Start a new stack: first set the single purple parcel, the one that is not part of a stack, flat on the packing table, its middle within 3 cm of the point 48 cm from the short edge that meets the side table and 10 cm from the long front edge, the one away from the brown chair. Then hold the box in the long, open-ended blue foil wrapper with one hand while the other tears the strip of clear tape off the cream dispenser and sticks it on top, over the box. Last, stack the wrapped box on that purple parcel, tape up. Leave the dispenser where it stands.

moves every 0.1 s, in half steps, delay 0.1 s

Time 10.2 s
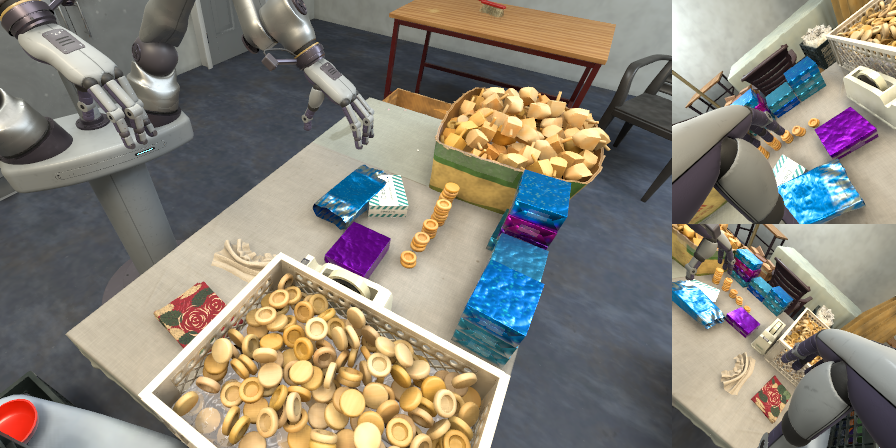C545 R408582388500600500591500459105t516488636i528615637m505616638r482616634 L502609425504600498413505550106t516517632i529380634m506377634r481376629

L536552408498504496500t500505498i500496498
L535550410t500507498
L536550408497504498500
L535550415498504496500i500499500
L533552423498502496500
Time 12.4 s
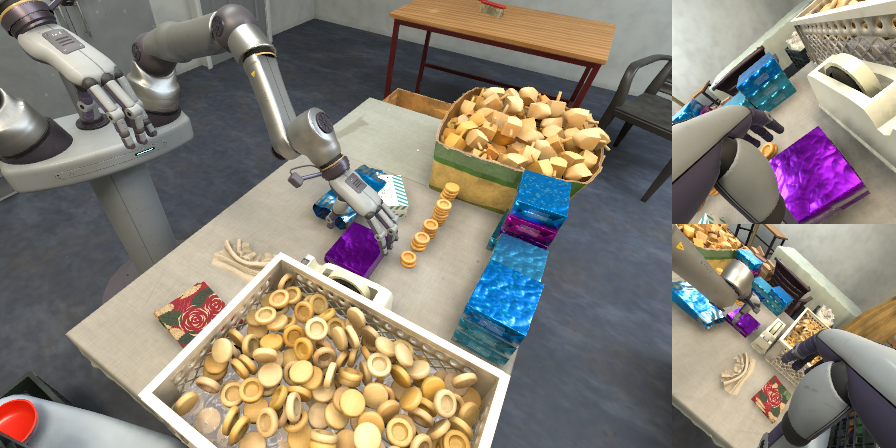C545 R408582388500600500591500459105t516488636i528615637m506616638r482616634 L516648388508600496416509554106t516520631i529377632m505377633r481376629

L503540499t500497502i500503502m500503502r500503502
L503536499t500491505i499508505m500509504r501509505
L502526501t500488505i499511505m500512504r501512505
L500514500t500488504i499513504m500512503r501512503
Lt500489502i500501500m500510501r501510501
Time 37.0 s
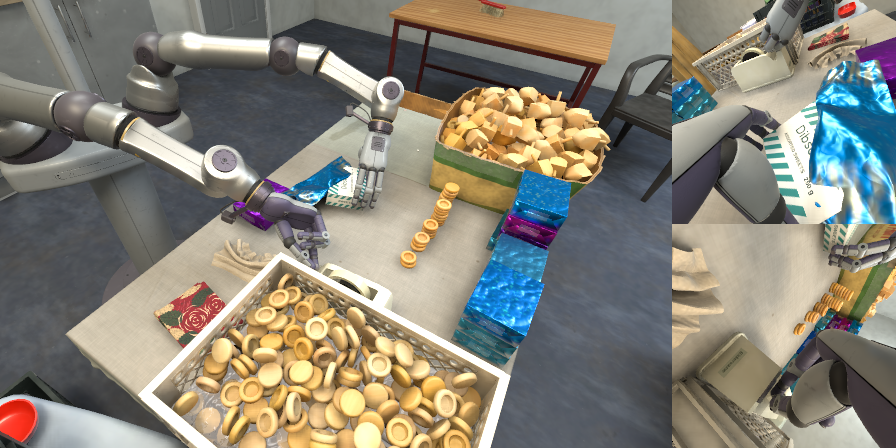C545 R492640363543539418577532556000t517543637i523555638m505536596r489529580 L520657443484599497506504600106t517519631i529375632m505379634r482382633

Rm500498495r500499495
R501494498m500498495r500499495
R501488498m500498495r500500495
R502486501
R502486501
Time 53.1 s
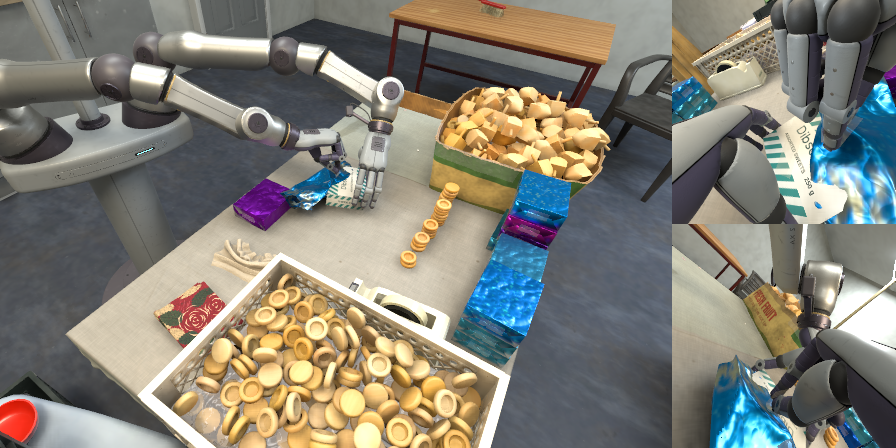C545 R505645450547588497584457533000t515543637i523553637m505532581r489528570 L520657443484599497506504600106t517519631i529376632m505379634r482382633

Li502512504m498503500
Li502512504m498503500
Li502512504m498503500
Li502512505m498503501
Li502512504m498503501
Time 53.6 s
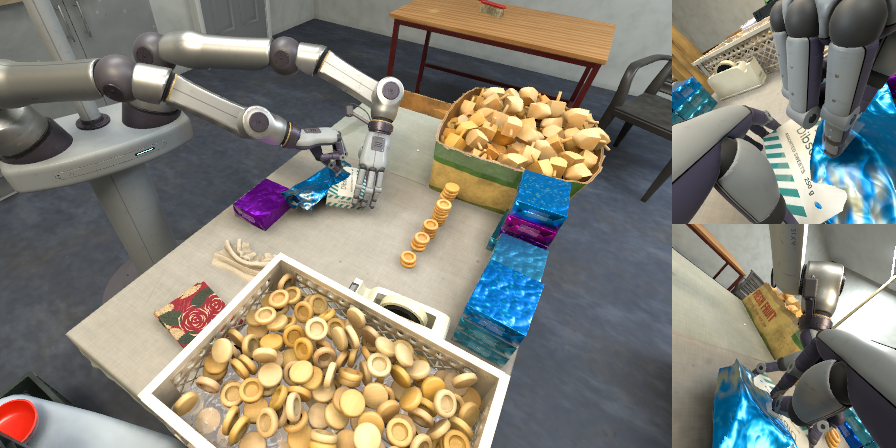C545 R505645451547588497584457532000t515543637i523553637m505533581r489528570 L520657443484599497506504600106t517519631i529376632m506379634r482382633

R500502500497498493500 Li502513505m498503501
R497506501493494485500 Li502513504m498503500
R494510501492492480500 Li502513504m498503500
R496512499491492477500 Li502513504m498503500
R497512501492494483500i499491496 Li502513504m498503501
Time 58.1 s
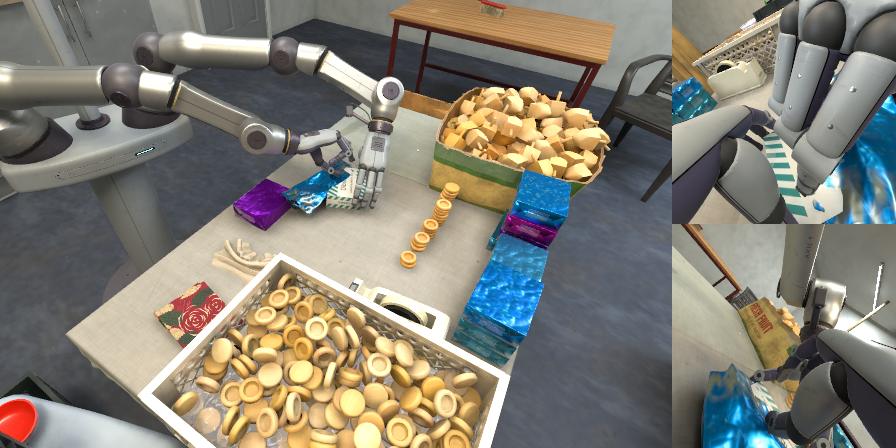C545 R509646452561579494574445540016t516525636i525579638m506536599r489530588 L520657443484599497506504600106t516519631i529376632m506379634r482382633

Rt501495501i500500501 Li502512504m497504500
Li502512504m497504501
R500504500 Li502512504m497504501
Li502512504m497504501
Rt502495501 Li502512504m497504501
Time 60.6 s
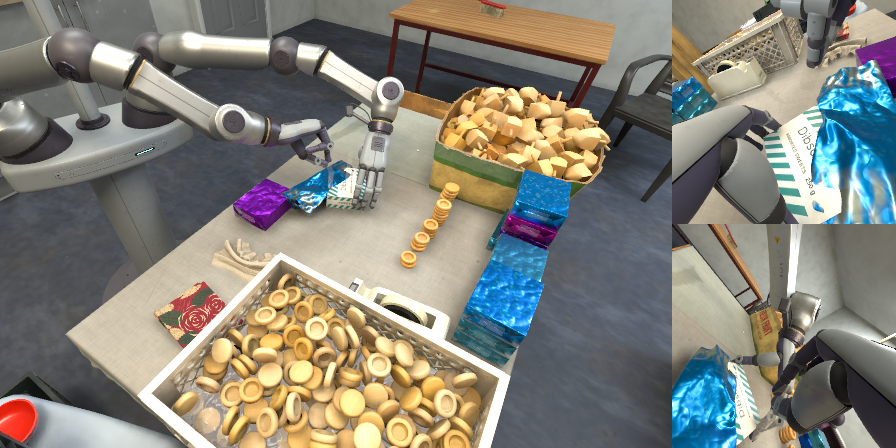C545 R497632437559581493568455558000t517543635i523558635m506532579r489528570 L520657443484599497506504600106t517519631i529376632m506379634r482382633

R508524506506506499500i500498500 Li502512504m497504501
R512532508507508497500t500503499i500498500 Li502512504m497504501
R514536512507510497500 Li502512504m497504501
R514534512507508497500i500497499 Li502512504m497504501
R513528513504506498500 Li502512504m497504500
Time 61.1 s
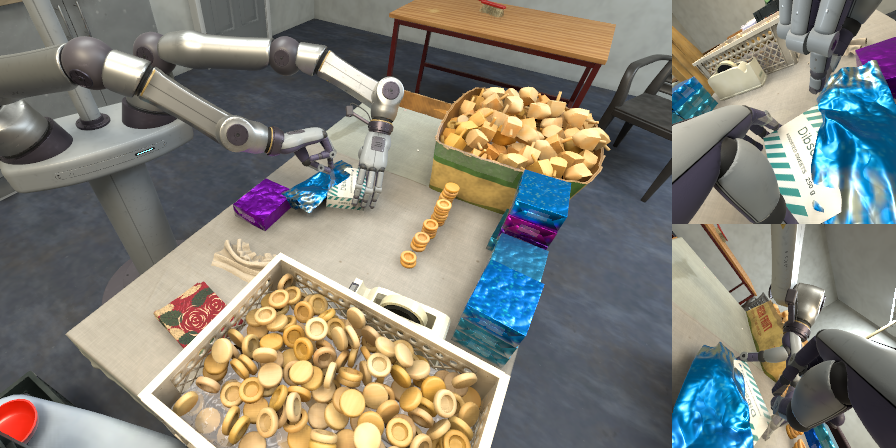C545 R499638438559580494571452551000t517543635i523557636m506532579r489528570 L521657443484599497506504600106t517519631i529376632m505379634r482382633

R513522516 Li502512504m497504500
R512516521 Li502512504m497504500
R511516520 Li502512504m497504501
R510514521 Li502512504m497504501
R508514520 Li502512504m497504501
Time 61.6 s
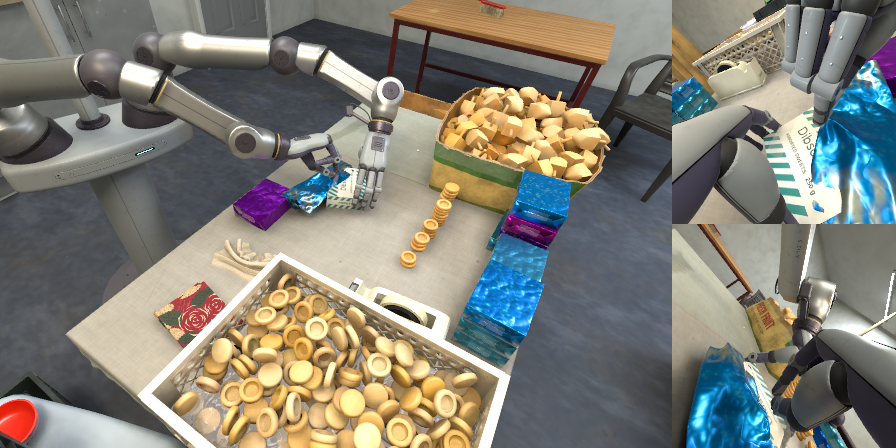C545 R503644443560580493572450548000t517543635i523557636m505532579r489528570 L520657443484599497506504600106t517519631i529376632m506379634r482382633

R508510520 Li502512504m497504501
R507510522 Li502512504m497504501
R507508522 Li502512504m497504501
R506508519 Li502512504m497504501
R504510512 Li502512504m497504501
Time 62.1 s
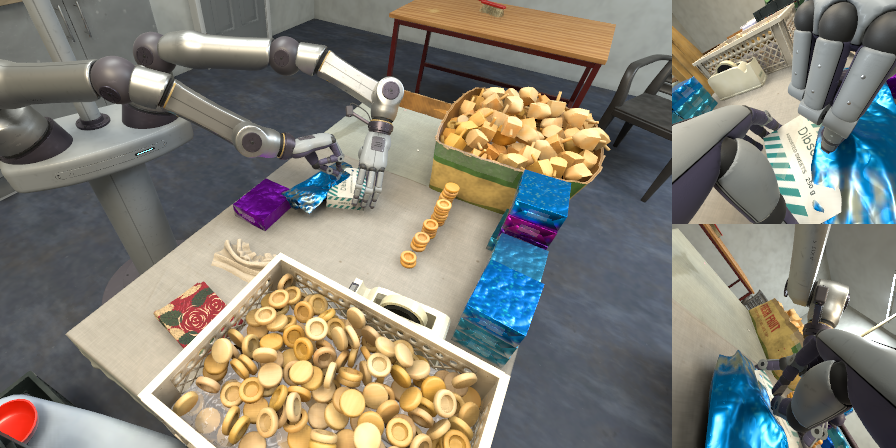C545 R505647449560580493572450548000t517543635i523557636m505532579r489528570 L520657443484599497506504600106t517519631i529376632m505379634r482382633

R501508506 Li502512504m497504501
R501510503 Li502512504m497504501
R501510503i500496499 Li502512504m497504500
Rt502504499i500494497 Lt501495501i502512504m497504500
Rt502506499i499491497 Li502512504m497504501
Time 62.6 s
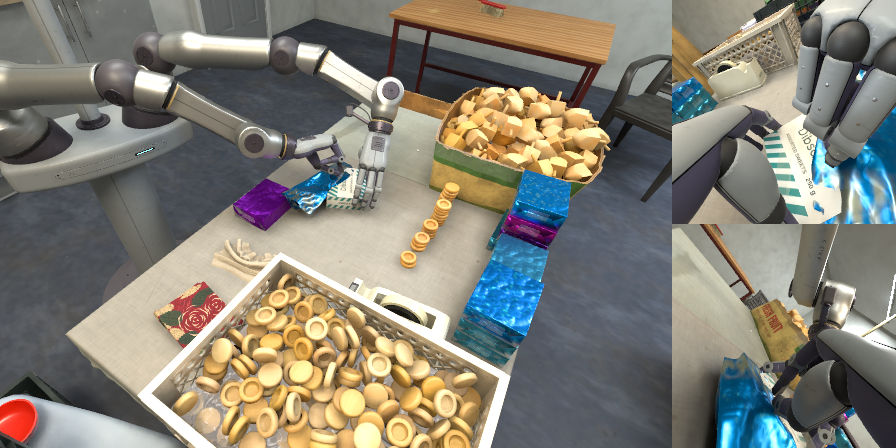C545 R505649451560580493572450548000t516544634i523558636m506532579r489528570 L520657443484599497506504600106t516519631i529376632m505379634r482382633

Rt503508498i499490495 Li502512504m497504501
Rt503510497i499488494 Li502512504m497504501
Rt503512496i499486493 Li502512504m496504501
Rt503511496i499487494 Li503512504m496504501
R498502496496494499500t502505498i500494497 Li503512504m496504501
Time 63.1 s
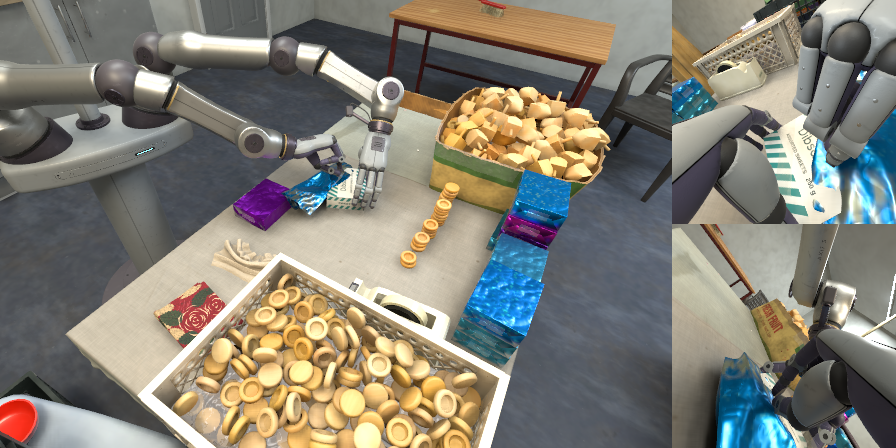C545 R505649451560580493572450548000t516545635i523556636m505532579r489528570 L520657443484599497506504600106t517519631i529376632m505379634r482382633

R496496492488486496500t500499500i500501500m500499500 Li503512504m496504500
R494494491480482494500t500498500i500502500m500499500 Li503512504m496504500
R496494492478478492500t500498500i500503500m500500499 Li503512504m496504500
R497494493477476494500m500501500 Li503512504m496504501
R497496491479478495500 Li503512504m496504501
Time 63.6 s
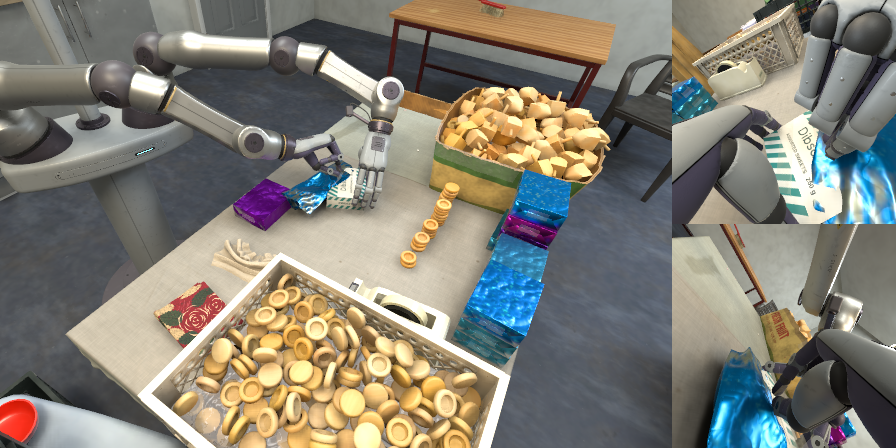C545 R505648449564576491563455563000t516543635i523558636m505532579r489528570 L521657443484599497506504600106t517519631i529376632m506379634r482382633

R499498494480478494500 Li503512504m496503501
R500504493480478494500 Lt500494501i503512504m496504501
R501508496482480495500m500500499 Li503512504m496504501
R499510497483482496500i500500501 Li503512504m496504501
R500508500488488496500 Li503512504m496504501
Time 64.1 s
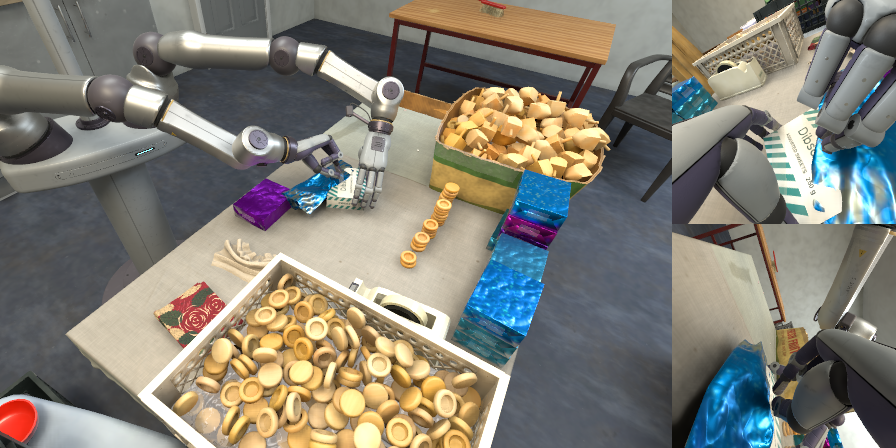C545 R505648447569571489546467582000t516542634i523559635m506533580r489528570 L521657443484599497506504600106t517519631i529376632m505379634r482382633

R500508500 Lt499495502i503512504m496504501
R500504500i500499500 Li503512504m496504501
Li503512504m496504501
Li503512504m496503500
Li503512504m496504500
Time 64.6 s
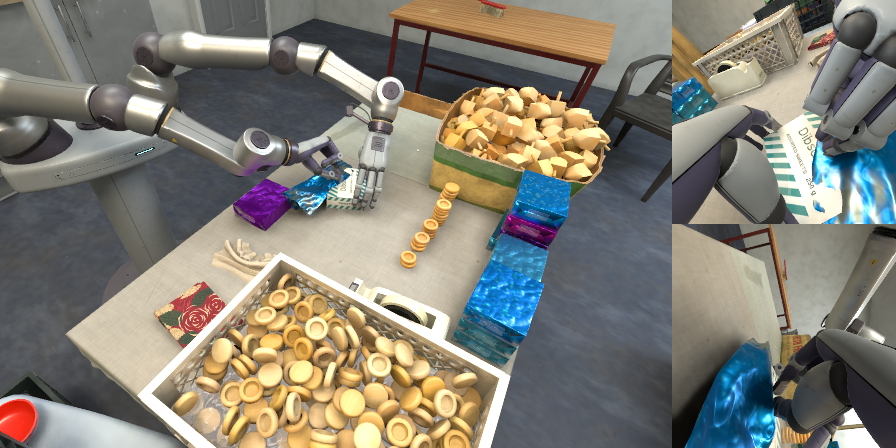C545 R505649447571569489541471586000t516542634i523559636m505533579r489528570 L520657443484599497506504600106t517519631i529376632m505379634r482382633

Lt500494501i503512504m496504501
Li503512504m496504501
Li503512504m496504501
Li503512504m496504501
R500500500 Li503512504m496504501
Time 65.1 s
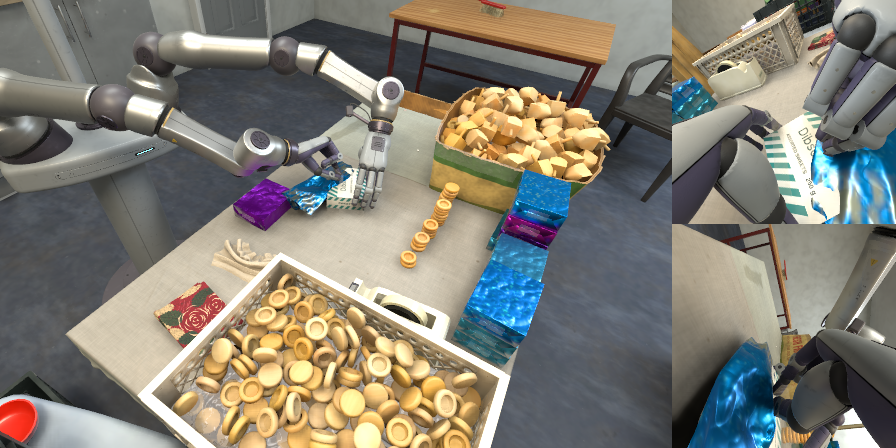C545 R505649447571570489541471586000t516542634i523559636m506533579r489528570 L520657443484599497506504600106t516519631i529376632m505379634r482382633

R499492502506504502500i500500499 Li503512504m496504501
R499484504512510504500 Li503512504m496504500
R499476504519514508500 Li503512504m496504500
R498476506522516510500i500501500 Li503512504m496504500
R498478506525520510500 Li503512504m496504501
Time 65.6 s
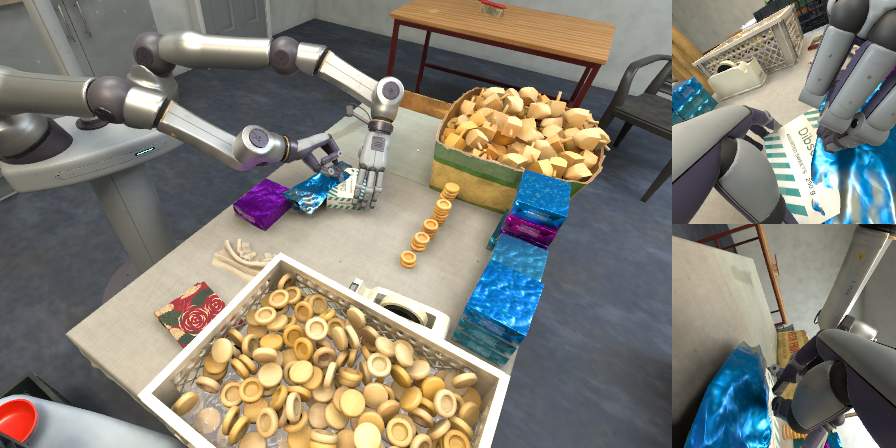C545 R504647448568573491548465581000t516542634i523558635m506533579r489528570 L520657443484599497506504600106t517519631i529376632m505379634r482382633

R500486507525520510500 Li503512504m496504501
R501488503526520511500 Li503512504m496504501
R501490506525520510500 Li503512504m496504501
R502492504525520510500 Li503512504m496504501
R504498505525520510500i500500501 Li503512504m496504501
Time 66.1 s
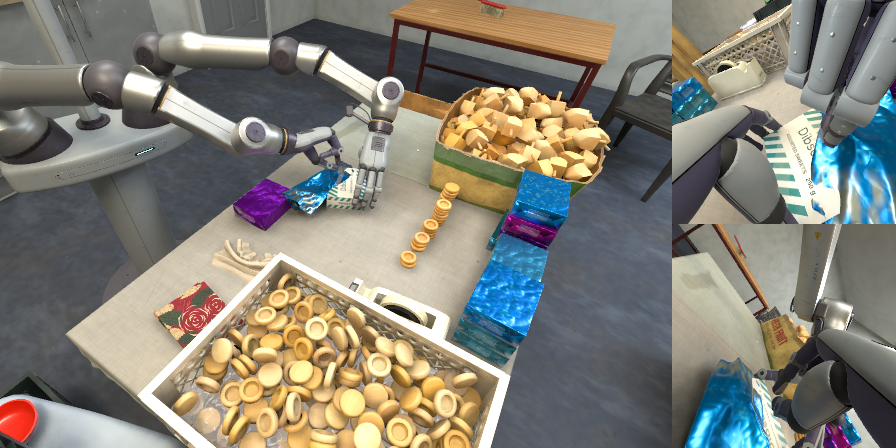C545 R504643450560580498565453560000t516542634i523559635m506533579r489528570 L520657443484599497506504600106t517519631i529376632m506379634r482382633

R505506503525520510500 Li503512504m496504501
R507514505523518509500 Li503512504m496504501
R507518500519514508500 Li503512504m496504501
R508520503514510505500 Li503512504m496504501
R506520502506506502500 Li503512504m496504500
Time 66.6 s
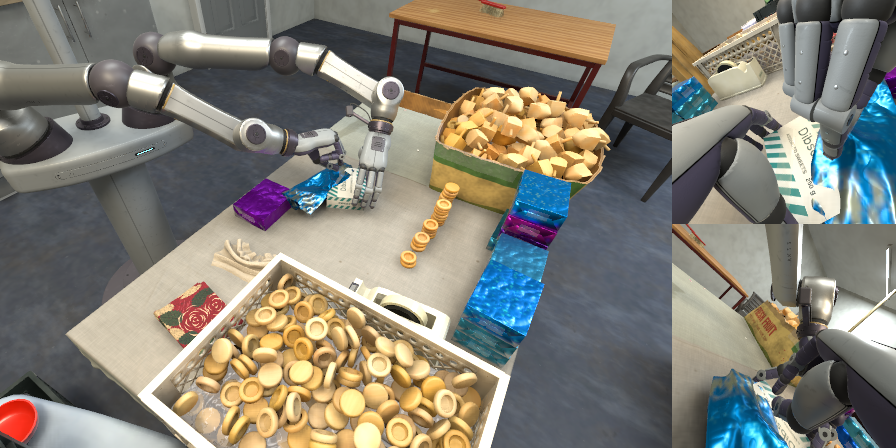C545 R505645451553584507577448537000t516542634i523559636m506533579r489528570 L520657443484599497506504600106t517519631i529376632m505379634r482382633

R505516503 Li503512504m496504500
R506512502i500499499 Li503512504m496504500
R506508499 Li503512504m496504501
R504506498 Li503512504m496504501
R503506499 Lt501495501i503512504m496504501
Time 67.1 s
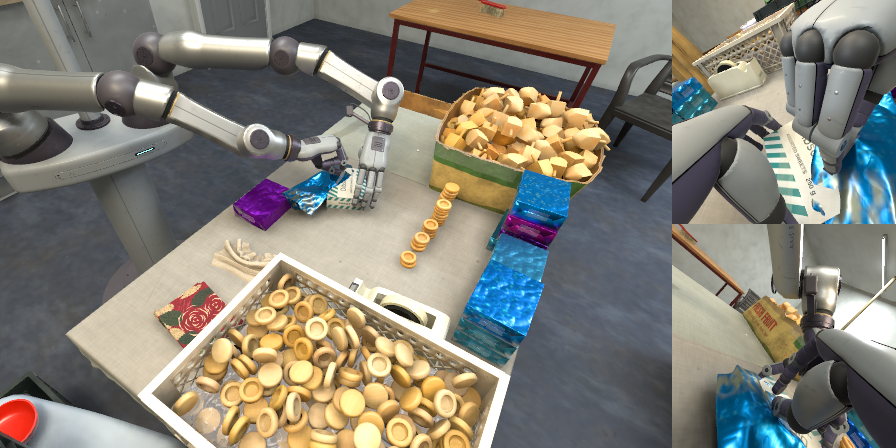C545 R506649452553585508579448533000t516543634i523559636m505533579r489528570 L520657443484599497506504600106t517519631i529376632m505379634r482382633

Rt500499501 Li503512504m496504501
Li503512504m496504501
Ri500498499 Li503512504m496504501
Rt500498501i500497499 Li503512504m496504501
Li503512504m496504501
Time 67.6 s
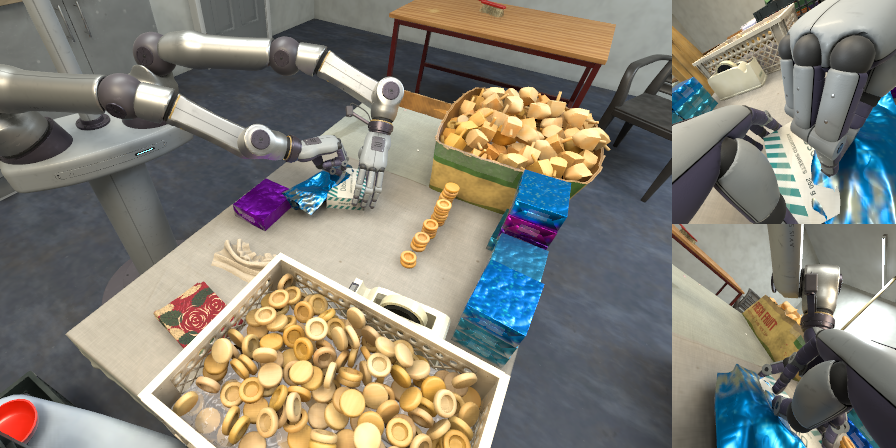C545 R507649451553585508579448533000t516544634i523560636m506533579r489528570 L520657443484599497506504600106t517519631i529376632m505379634r482382633

Li503511504m496504501
Rt500497501 Li503511504m496504501
Rt500496501i500498499 Li503512504m496504501
R500506500t500487502i501508501m500501504r500500506 Li503512504m496504501
R500508500t500478502i501517501m500501512r500501510 Li503512504m496504501
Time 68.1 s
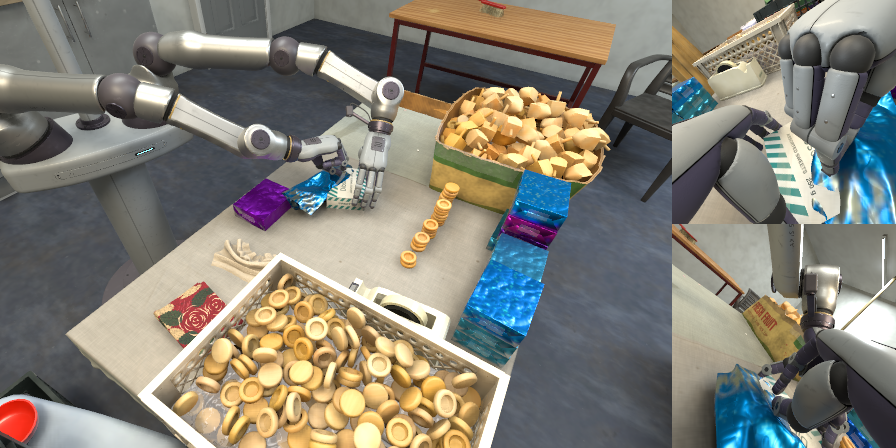C545 R507649451553585508579448533000t516543635i523559636m506533579r489528570 L520657443484599497506504600106t517519631i529376632m505379634r482382633

R502508501t501475502i502520501m500502510r500501512 Lt500494502i503511504m496504501
R502508501t501475502i502517501m500503510r500502510 Li503511504m496504501
R502510501t501476502i501511500m500502509r500502508 Li503511504m496504501
R502510501t501478502i500506500m500502507 Li503512504m496504500
R503510502t501479502i500502500m500501505r500501503 Li503512504m496504500
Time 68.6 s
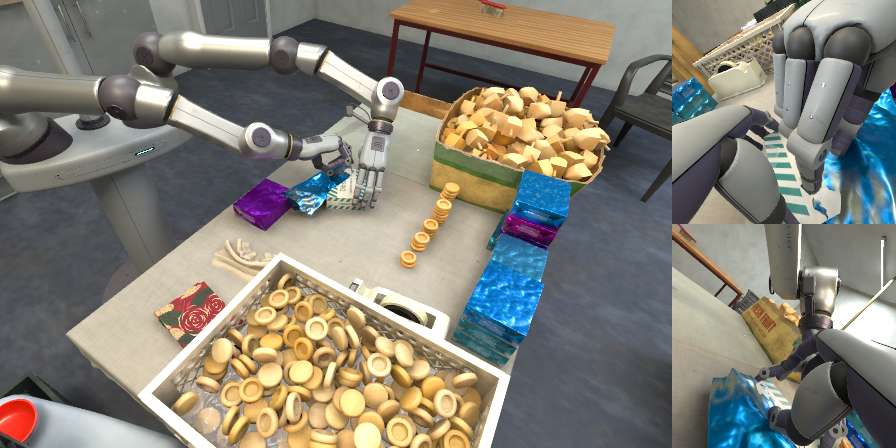C545 R508648452553584508578447533013t516529635i525583638m505535593r489530585 L520657443484599497506504600106t517519632i529376632m506379634r482382633

R503510502t502480502i500499501 Li503512504m496504500
R503512502i500497501 Li503512504m496504501
R503510502i500496501 Li503512504m496504501
R503510502t503487502i500496501 Li503512504m496504501
R505510503t503489501i500496500 Li504512504m496504501
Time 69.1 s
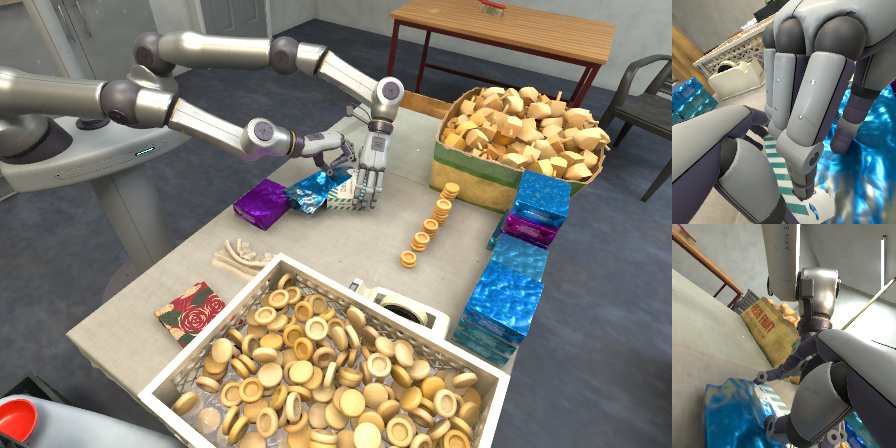C545 R509646452553585508579448534023t516520636i525582638m506536598r489531588 L521657443484599497506504600106t517518632i529376632m506378634r482382633

Rt503491501i500496500 Li504512504m496504501
R503512502502500501500t503494501 Lt500495501i504512504m496505501
R501512503t503496501i500498500 Li504512504m496505501
R501512503t503498501 Li504512504m496505501
Rt503499501 Li504512504m496505501
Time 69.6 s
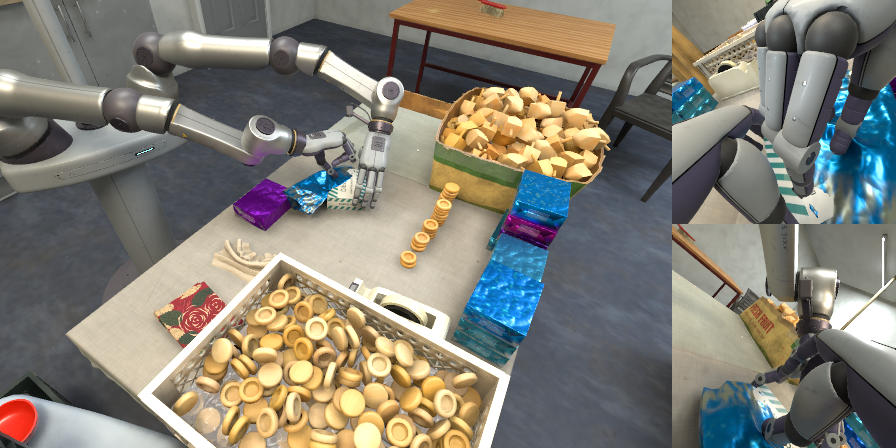C545 R509646452552585508579448533023t516517638i525577639m506536598r489531588 L521657443484599497506504600106t517518632i529376632m506378634r482382633

Rt503500500 Li504512504m496505501
Rt503501500i500500499 Li504512504m496505501
Rt502501500 Li504512504m496505501
Rt501501500 Li504512504m496505501
Li504512504m496505501
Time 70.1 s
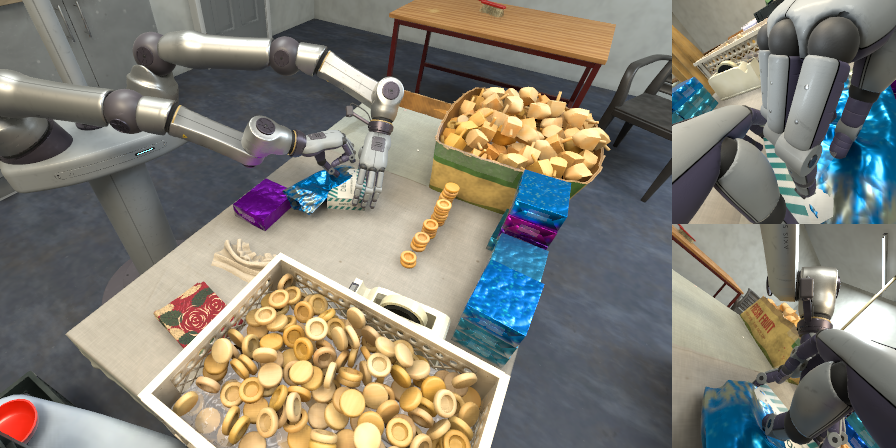C545 R509646453552585508579448533019t517521638i525577638m505536598r489531588 L521657443484599497506504600106t516518631i529376632m506378634r482382633

Rt501500499 Li504512504m496505501
Rt500501500i500502501 Li504512504m496504501
R500500500t499502499i500501500 Li504512504m496504501
R498494499t499507499i499495499m500499498r500500498 Li504512504m496505501
R495492497500502500500t500513497i499488497m500498495r500498495 Li504512504m496505501
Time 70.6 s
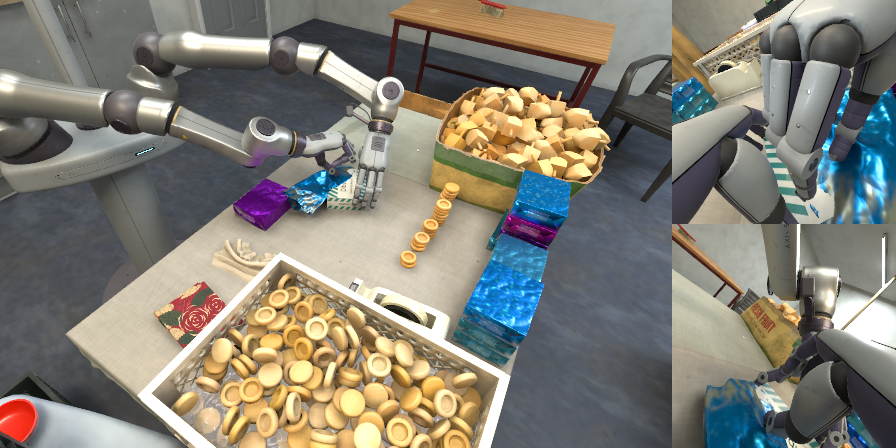C545 R509647453552585508579448533016t518525637i525578638m506536598r489531588 L521657443484599497506504600106t517518631i529376632m506378634r482382633

R489496495t501518496i499483496m500498495 Li504512504m496505501
R485496494497504501500t501515496i499486496m500498495r500499495 Li504512504m496504501
R486494495t501512497i499489497m500498495r500499495 Li504512504m496504501
R487490494499502502500m500498495r500499495 Li504512504m496504501
R487492494501502503500t499500501i500501501m500498495r500499495 Li504512504m496505501
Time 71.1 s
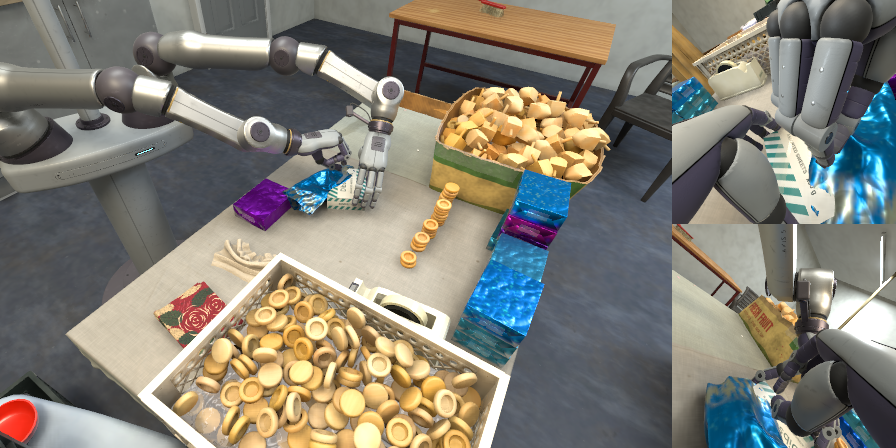C545 R507645451552585507580449532000t518543633i523559633m505534592r489529581 L521657443484599497506504600106t517518631i529376632m505378634r482382633

R487490494499502502500t498497502i500505503m500499495r500499495 Li504512504m496504501
R487492494t499498502i501503502m500499495r500499495 Li504512504m496504501
R487494494t499500501i500501501m500499495r500500495 Li504512504m496504501
R488494492t500504499i500497499m500499495r500500496 Li504512504m496505501
R490494493t500506498i499494498m500499495 Li504512504m496505500
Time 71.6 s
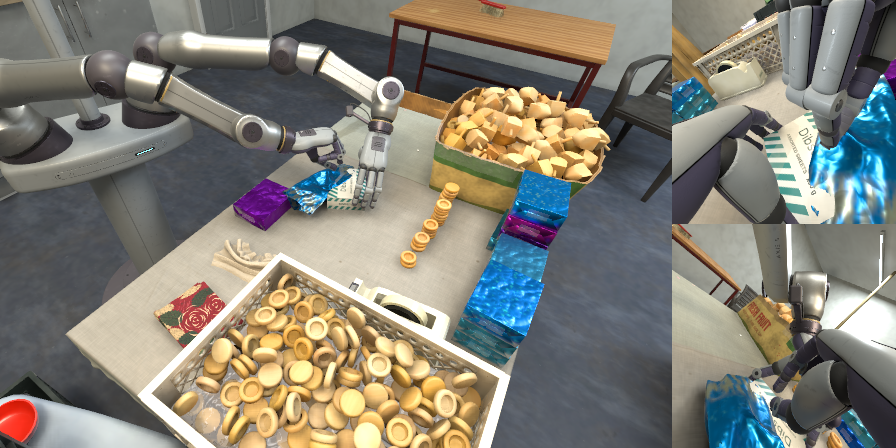C545 R503643449552585506580449531000t518541635i523562636m506533586r489527573 L521657443484599497506504600106t517518631i529376632m505378634r482382633

R493496495t500507497i499493497m500499495 Li504512504m496504500
Rt500504499i500497499m500500495r500500499 Li504512504m496504501
Rt499500501i500501501 Li504512504m496504501
R500500500t500500501 L500500500i504512504m496504501
Li504512504m496504501
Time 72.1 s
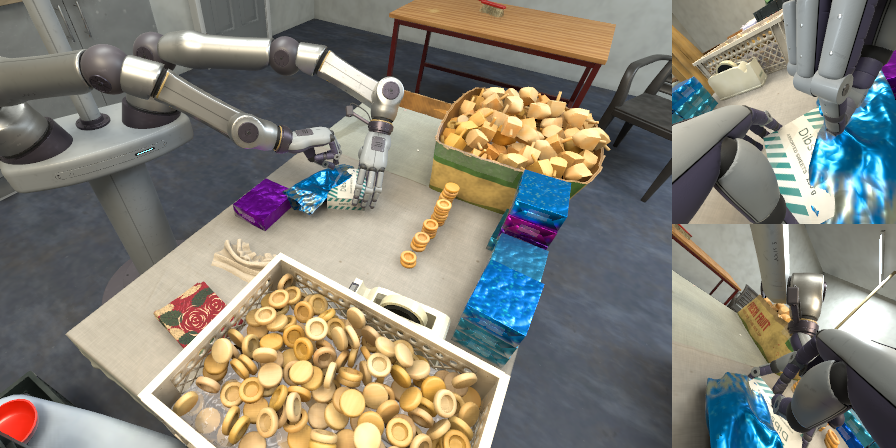C545 R502642448552586506580450531000t518545634i523559635m506532580r489527571 L521657443484599497506504600106t517518631i529376632m505378634r482382633

R496498495503502502500t500502500i500498500 Li504512504m496504501
R492496490508506506500 Li504512504m496504501
R488492479516510511500 Li504512504m495504501
R482490473523512516500t500503499i500498499 Li504512504m495504501
R479488466527514516500t500504499 Li504512504m495505501
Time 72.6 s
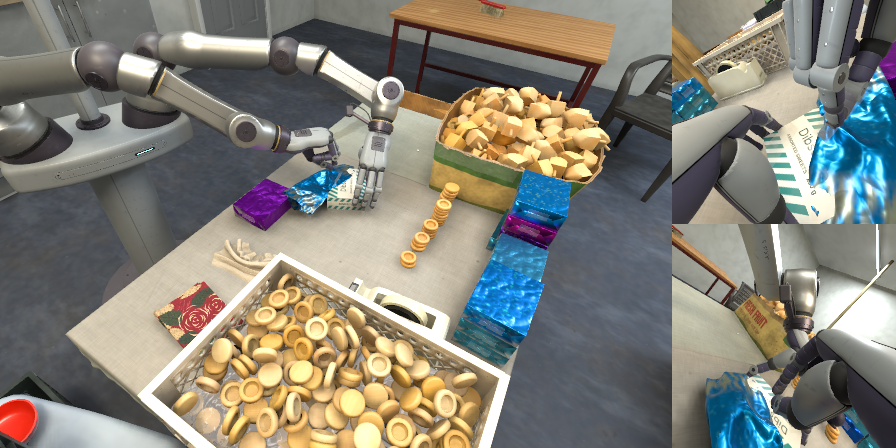C545 R500642446548587509584451525000t517544635i523559636m506532580r489528570 L521657443484599497506504600106t517518631i529376632m506378634r482382633

R477488467527516516500i500497499 Li504512504m495504501
R475488466528516519500 Li504512504m495504501
R478490468526516518500 Li504512504m495504500
R484498474521514515500t500505499i500496499 Li504512504m495504500
R490508483516510511500t500503499i500498499 Li504512504m495504500
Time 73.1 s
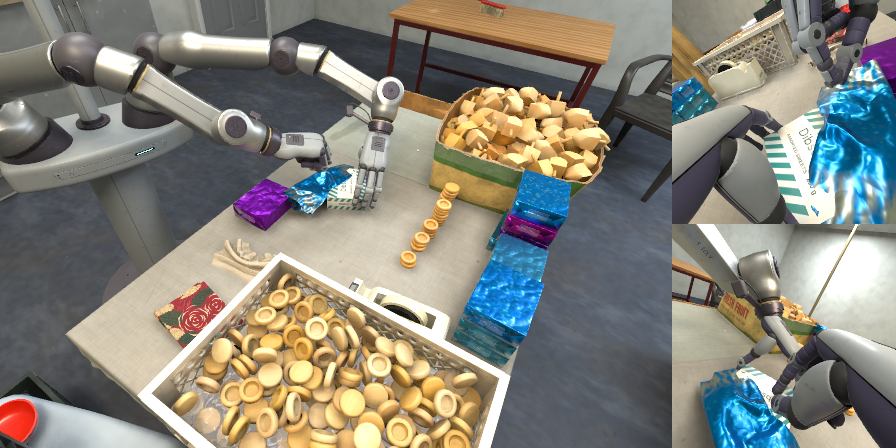C545 R493638438536590526593462500000t517545635i523558636m506533580r489528570 L521657443484599497506504600106t517518631i529376632m506378634r482382633

R496520492510506507500t500504499 Li504512504m495504501
R503530502i500497499 Li504512504m495504501
R507532507500502500500 Li504512504m495504501
R510530510501502498500 Li504512504m495504501
R514520512 Li504512504m495504501
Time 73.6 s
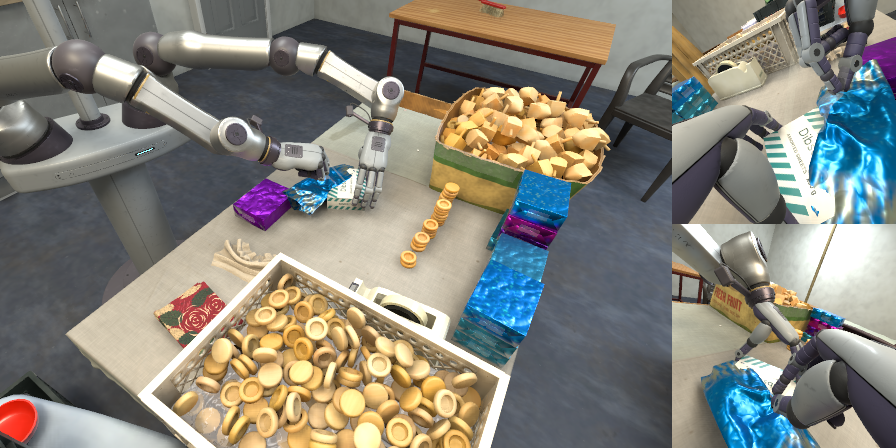C545 R492644437533589531594468492000t517545635i523558636m506533580r489528570 L521657443484599497506504600106t517519631i529376632m506378634r482382633

R517514514502502497500 Li504512504m495504501
R519506515502502497500t500505498 Li504512504m495504501
R519506518504502498500i500497499 Li504512504m495504501
R519504518505502496500t500506498i500496499 Li504512504m495504501
R519504518503502495500 Li504512504m495504501
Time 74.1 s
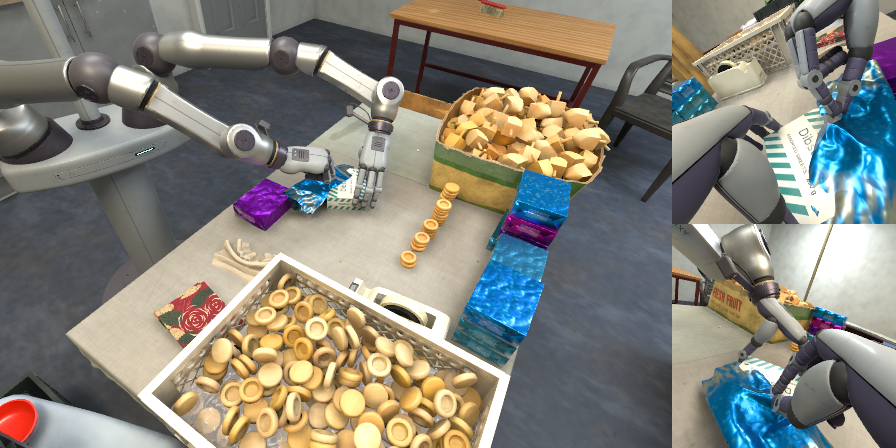C545 R497647441535588533594466490000t517545635i523558636m506533580r489528570 L521657443484599497506504600106t517519631i529376632m505378634r482382633

R520504516505502493500i499495498 Li504512504m495504501
R519504515508502491500t501507498 Li504512504m495504501
R519504515510502490500i500494498 Li504512504m495504500
R520502516508502488500 Li504512504m495504500
R519504518508500488500t501509497i500493497 Li504512504m495504500
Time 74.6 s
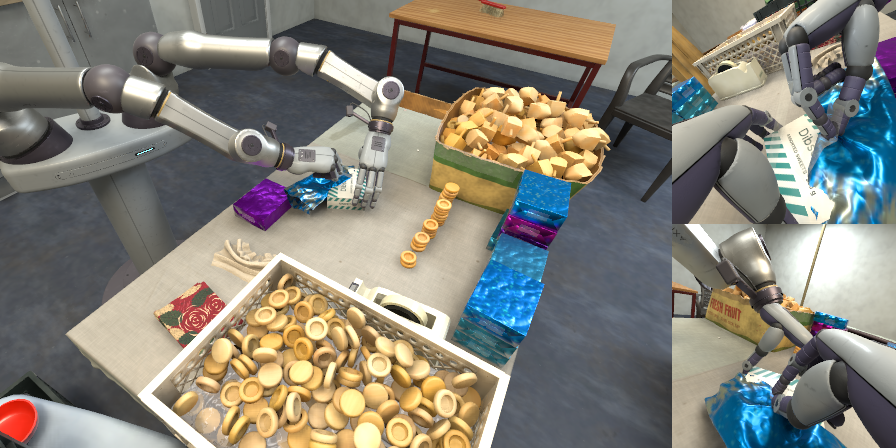C545 R502648445542583537591461486000t517545635i523557636m505533580r489528570 L521657443484599497506504600106t516518631i529376632m506378634r482382633

R519502515508500491500 Li504512504m495504501
R515502510507502493500t501510497i499492496 Li504512504m495504501
R509502508 Li504512504m495504501
R504500505502500497500 Li504512504m495504501
Rt500504499i500497499 Li504512504m495504501
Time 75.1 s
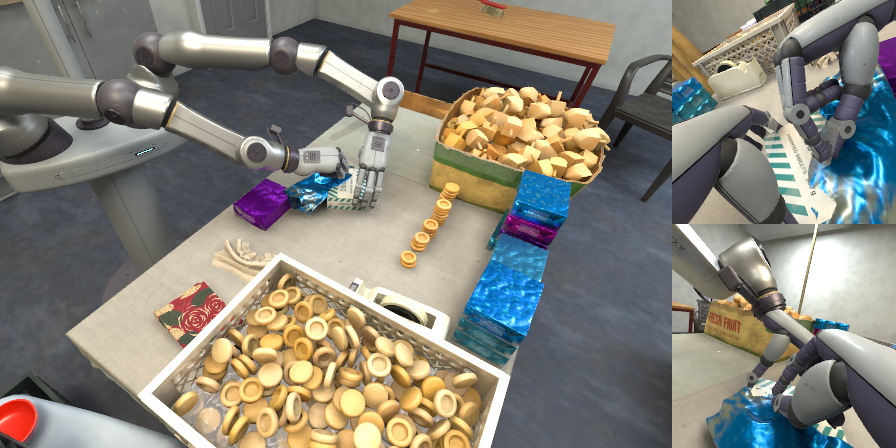C545 R507649449548577542588455483000t517545635i523557636m506533580r489528570 L521657443484599497506504600106t516519631i529376632m506378634r482382633

Li504512504m495504501
Li504512504m495504501
Rt501505498 Li504512504m495504501
R498496496499500502500i500495498 Li504512504m495504501
R495490494t501506498 Li504512504m495504501
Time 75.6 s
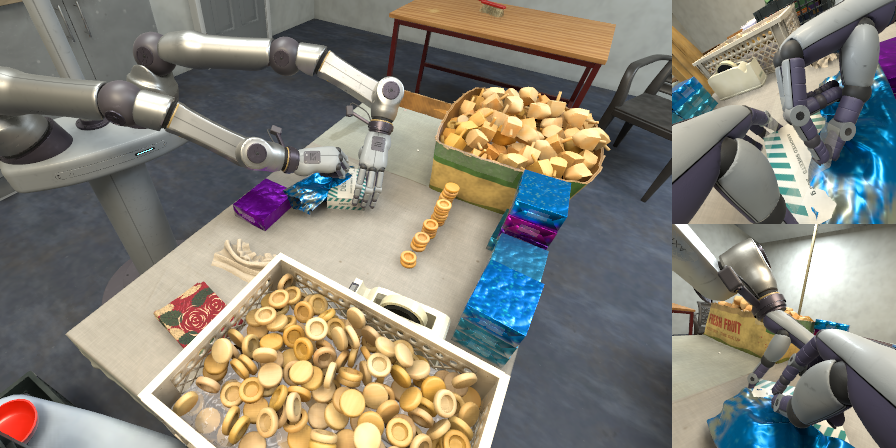C545 R507649449548576542587454482000t517545635i523558636m506533580r489528570 L521657443484599497506504600106t516519631i529376632m505378634r482382633

R490482490498498503500 Li504512504m495504501
R485474487495496504500t501507498i500494498 Lt501495501i504512504m495504501
R479464481495496504500 Li504512504m495504500
R473464479495496507500 Li504512504m495504500
R459466474494496508500t501508497i500494497 Li504512504m495504500
